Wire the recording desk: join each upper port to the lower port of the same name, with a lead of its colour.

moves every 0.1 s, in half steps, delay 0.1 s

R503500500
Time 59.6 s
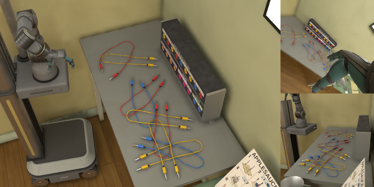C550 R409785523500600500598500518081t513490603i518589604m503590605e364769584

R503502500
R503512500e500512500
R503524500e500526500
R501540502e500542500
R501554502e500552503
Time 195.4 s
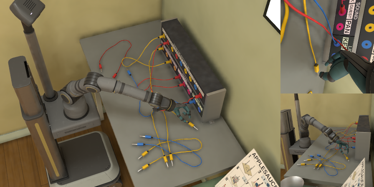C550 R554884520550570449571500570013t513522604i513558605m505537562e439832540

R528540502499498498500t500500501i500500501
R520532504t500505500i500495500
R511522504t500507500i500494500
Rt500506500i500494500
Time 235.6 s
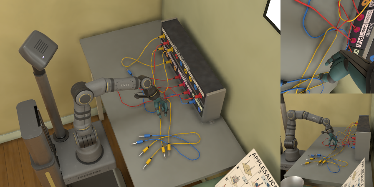C550 R523878521515567427569546556018t512518604i513560606m505537563e429815509

R515522426499560480500e532500488
R517514427500556476500e529500485
R519506433499552472500e527500482
R520500438499548469500e523500480
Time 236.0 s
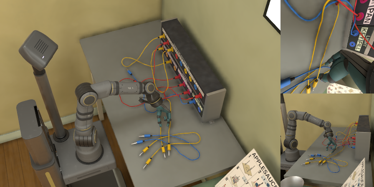C550 R524882510498565424587538531018t512518604i513560606m505537563e434815508

R520496443501544467500e517500480
R518492447502540466500e513500481
R518488453502536466500e510500481
R517484459504530468500e507498483
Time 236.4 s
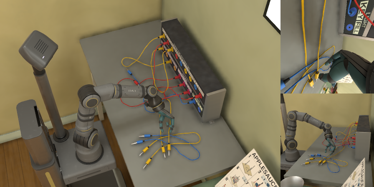C550 R527881501492566425597523509018t512518604i513560606m505537563e437815505

R517484464504526470500e505498485
R515484471503520473500e502498487
R512486477502516477500e502500490
R510488484501512483500
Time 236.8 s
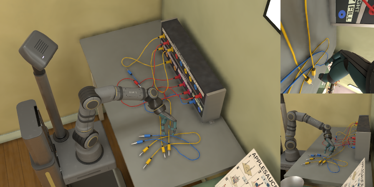C550 R529879496492569428600507496018t512518604i513560606m505537563e438815502

R505492488501508489500
R503496492
R502498496
hold
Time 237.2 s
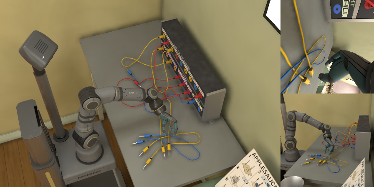C550 R530878494494569428600501492018t512518604i513560606m505537563e438815502

hold
R501504492502500499500t500501500i499498500
R501510483504498499500i500498499
R500522466509496498500t500506499i500493498m500500499
R499534456511494498500t500503500i500498500m501500500
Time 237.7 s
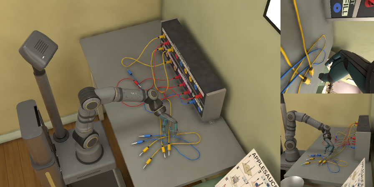C550 R530879493494570429600500492016t513519604i513559605m505537563e438815501

R499544453511494498500t500503500i500496500m500500499
R499552459510494499500t501507499i501493499m500500498
R501550473t500499500i500499500m500500501
R500546484t500499501i500503501m500500501
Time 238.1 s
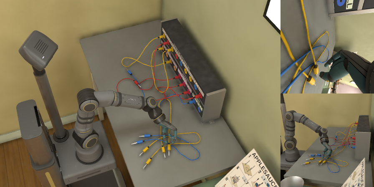C550 R530885486497574433600499495008t513524604i513553604m505537561e437814499

R500536494i499505501
R500526497t500501501i500499501
R500516500t500506500i500495500
R497508500t500507500
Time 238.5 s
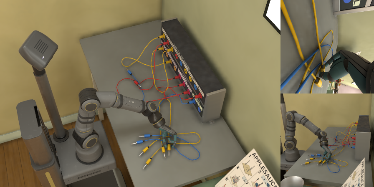C550 R530891485497575433600500496011t513523605i513556606m505537562e438815500

Rt500506500i500493500
Rt500505500i500494500
Rt500503499i500496499
Rt501509497i502492497m500500498
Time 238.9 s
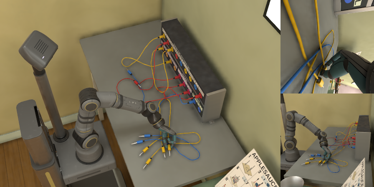C550 R529891485497575434600500496004t513527605i513551606m505537562e439815500

Rt501514495i502488495m500500497
Rt501515495i502487495
Rt501515495i502486495m500500497
hold
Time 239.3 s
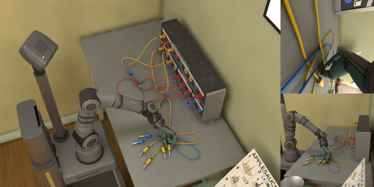C550 R529891485497575434600500496002t513529605i513550605m505537560e439815500

R502498499m500500497
R502488499
R502474499
R500448500m500500498
R500424500
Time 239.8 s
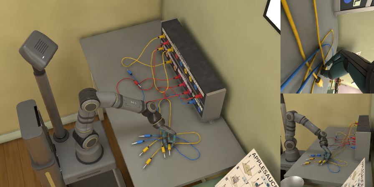C550 R529890485497575434600500496002t513529605i513550606m505537557e438815499

R500410500
R500410500m500500498
R502426499
R502446499
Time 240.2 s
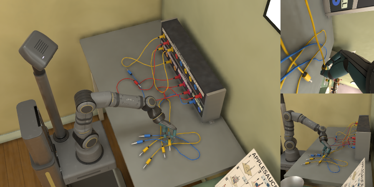C550 R529878485497575434600500496002t513529605i513550606m505537555e434814496

R502468499m500501498
hold
hold
hold
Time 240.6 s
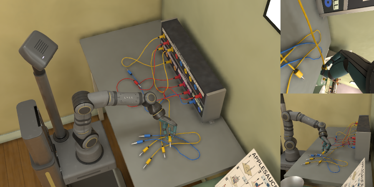C550 R529872485497575434600500496003t513529605i513550606m505538553e432814494

hold
R498494513500496500500
R492488531500492503500
R483476563498482504500
R472468593498472507500
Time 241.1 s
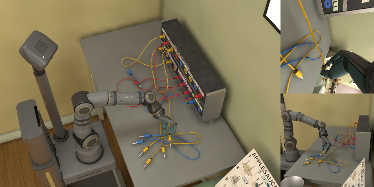C550 R529871487498575433600500497003t513529605i513550606m505538552e431814494

R464468621498454510500
R459474636496440514500
R459486639495430515500
R460494635492424515500
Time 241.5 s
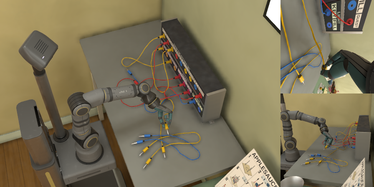C550 R525866502508574433599504516003t513529605i513550606m505538552e427813492

R462500628489422515500
R466504622488422513500
R466506619488422513500
R467508618486422512500
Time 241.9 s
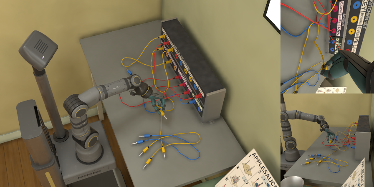C550 R520866523529572437584513553003t513529605i513550606m505538552e424814490

R469510620485422510500
R470512621484420509500
R470512621484420506500
R471512620484420506500
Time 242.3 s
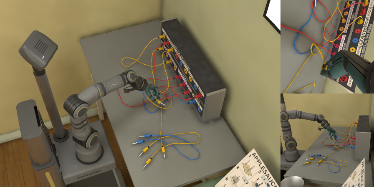C550 R515867541549569447555523580003t513529605i513550606m505538552e425814490

R473514621484422503500
R476512622483424502500
R481514619484426500500
R490512620486430499500
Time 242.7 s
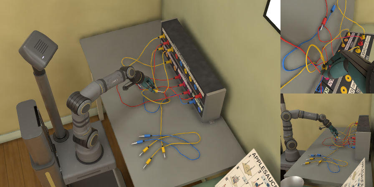C550 R511869561565567465518532593003t513529605i513550606m505538552e428813494

R504514624487436498500
R517514630489442496500
R542516631490454495500
R563520625495466497500
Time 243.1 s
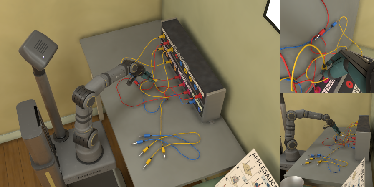C550 R511871580575565484485539591003t513529605i513550606m505538552e433815505

R572526604497478497500
R572530580499486498500
R560530554499490498500
R549528535
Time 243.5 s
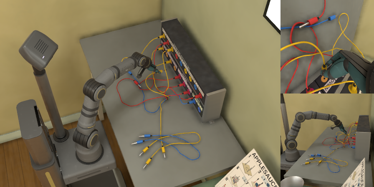C550 R521874598577563494472542586003t513529605i513550606m505538552e443821520

R535522520
R525516510
R517510504502498499500
R510506502
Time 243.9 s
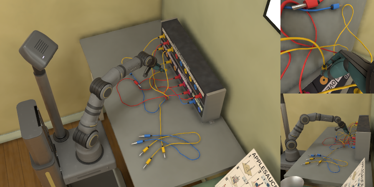C550 R527878603578563496470543585003t513529605i513550606m505538552e449826525

hold
hold
hold
hold
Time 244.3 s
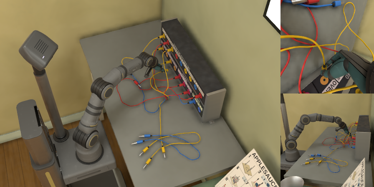C550 R528879603578563497470542585003t513529605i513550606m505538552e450827526

R504500499500502497500
R507502502503506492500
R510502502504508489500
R513502502
R514500504
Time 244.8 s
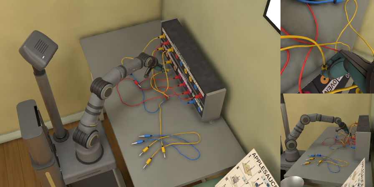C550 R529880604580560495474542587003t513529605i513550606m505538552e449827526

R515498503
R515498503
R514498504
R514498504
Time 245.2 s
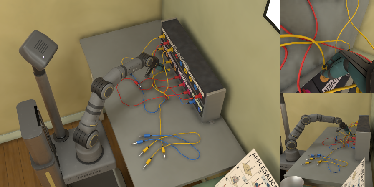C550 R531879604581559495475542587003t513529605i513550606m505538552e450828527

R514500504
R513498502
hold
R506500500
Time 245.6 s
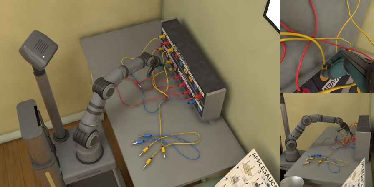C550 R533879605581559494475542587003t512529605i513550606m505538552e451829528

hold
hold
hold
R502498499t502518493i503483493m500500501
R510498502t503526488i505475487
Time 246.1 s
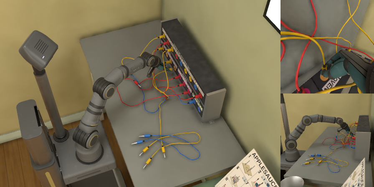C550 R534880605581559495475542587003t513529605i513550606m505538552e452830529

R518498506t504529486i506472485
R528500508
R533500508
R533500508m500500499
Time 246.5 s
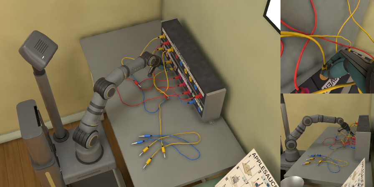C550 R535879606581559495475542587002t513529604i513549605m505538553e453831530

R533498508
R531500508
R526500506
hold
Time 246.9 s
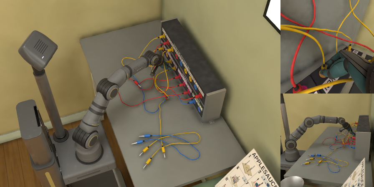C550 R539879607581559495475542587002t515529605i513549605m505538552e456834531

hold
hold
hold
R506500498
R496500493
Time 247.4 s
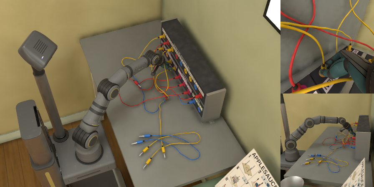C550 R539879608580559495475543587002t516529605i514548605m505538552e457835532

R495500494
R496500493
R499500496
hold
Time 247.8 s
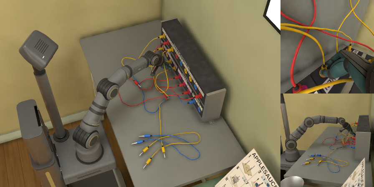C550 R538879607581559495475542587002t514529605i513549605m505538552e455834531

hold
Rt503523490i504479490
Rt501508498i501492498
Rt500499500i500501500
Rt500499500i500501500
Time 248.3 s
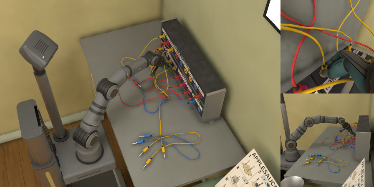C550 R538880607581559495475542587003t514528605i513550605m505538552e455833531

Rt500498500i500501500
Rt500498500i500502500
Rt500494499i500505499m500500501
Rt500491499i500510499m500497503
Rt500493500i500508500m500499506
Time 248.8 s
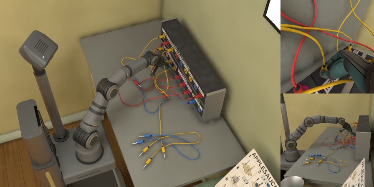C550 R538880607581559495475542587008t513525605i513553605m505538552e455833531

hold
R499496498m500500505
R489490494m500500505
R474478488501502504500
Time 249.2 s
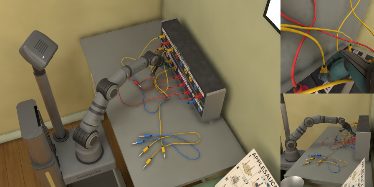C550 R538880607581559495475542587018t513518605i513561605m505537558e455833531

R448456479500506513500
R420436469501512523500
R398416461502520536500
R384404455502526548500
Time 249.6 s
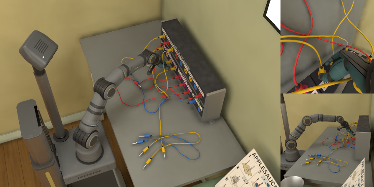C550 R532875605578562493475541588018t513518605i513561605m505536562e451829528

R379400451501530560500
R381402454501532562500
R402420460500526555500
R427440471500520543500
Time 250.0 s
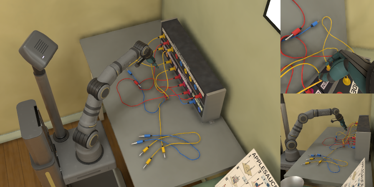C550 R514861598557580485478533592018t513518605i513561605m505537562e446823522

R457464481501512528500
R478482490
hold
hold
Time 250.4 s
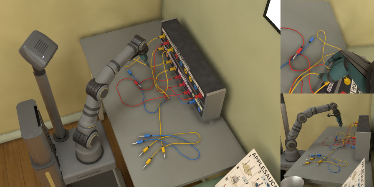C550 R504854594540590481480529594018t513518605i513561605m505537562e445822521

hold
hold
B500499500
B497491500
B492476500
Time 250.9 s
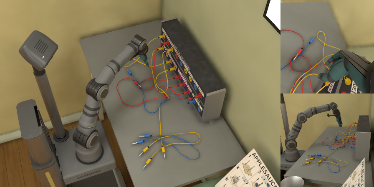C550 R503854594539590481480529594018t513518605i513561605m505537562e445822521

B487460500
B484451500
B484451500
B486458500
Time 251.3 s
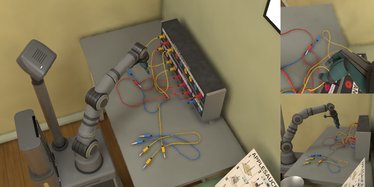C550 R504854577539590481480529594018t513518605i513561605m505537562e445822507

B491472500
hold
hold
hold
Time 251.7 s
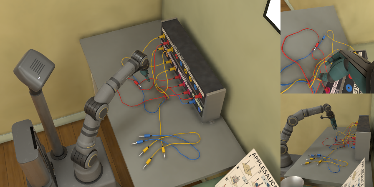C550 R504854567539590481480528594018t513518605i513561605m505537562e446822494

hold
hold
hold
hold
R504502483501502507500
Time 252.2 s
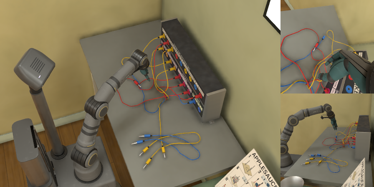C550 R504854568539590481480529594018t513518605i513561605m505537562e446822495

R510508465502506514500
R519520428503512531500
R528530394504518547500
R536540361505524561500
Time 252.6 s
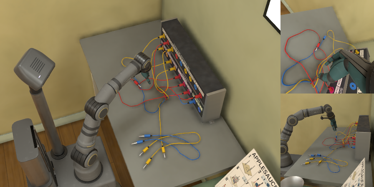C550 R505856562530593480481526595018t513518605i513561605m505537562e446822493

R540546341507526573500
R544548330509526577500
R545550326511524580500
R544552325511520580500
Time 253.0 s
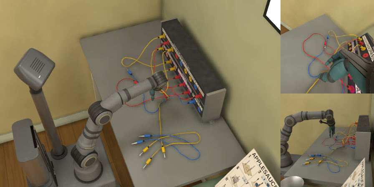C550 R510863539492598482486516598018t513518605i513561605m505537562e451821485

R542554329513518579500
R538556343512516572500
R533558363511512562500
R523556398508508546500
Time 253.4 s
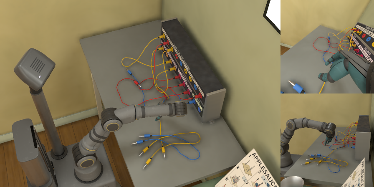C550 R514871514453588492491505600018t513518605i513561605m505537562e463826480

R515550429506504532500
R509540458503502519500
R506530479
R503520492
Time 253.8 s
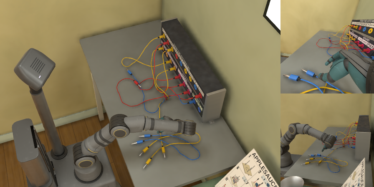C550 R516878503438578496494500600018t513518605i513561605m505537562e472832476

hold
R500506500
R500502500
hold
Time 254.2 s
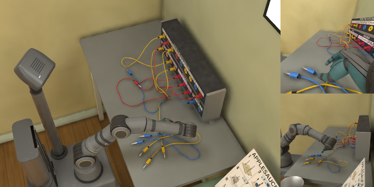C550 R517880502437578496494500600018t513518605i513561605m505537562e473833475

hold
R492502499t500502500i500498500
R480506499500502500500t500505499i500496499
R461512497500504500500t500502500i500498500
R446520496t500504499i500497499
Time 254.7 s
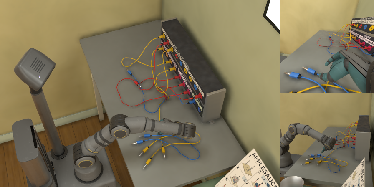C550 R515881502437578496494500600015t513520604i513559605m505537562e472832475

R441532496499504498500t500508499i500493499m500500498e453462504
R446540496499504498500t500499500i499500500m500500501
R463544497m500500501
R480544499t500499501i500501501
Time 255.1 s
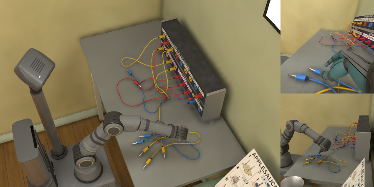C550 R507885502438578498496500600009t513524604i513556605m506536562e466827475

R493536498t499503500i500497500
R497526500i500496500
R500514500t500505500i500495500
Rt500504500i500496500
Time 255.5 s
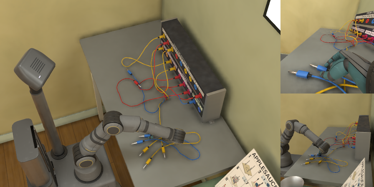C550 R505891502438578498497500600008t512525604i513554605m506536563e465826476

Rt500504500i500496500
Rt500504500i501495500
Rt500502499i500497499
Rt500507497i501493497m500500498
Rt501512495i502488495m500500497
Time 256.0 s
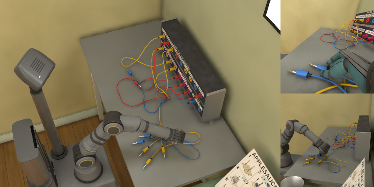C550 R505891502438578498497500600004t513528605i513551606m506536563e465827476

Rt501513496
R502498499t502514496i502488496m500500497
R502486499500502500500t502514495i502487495m500500497
R502468499499508498500t502514495i503486495
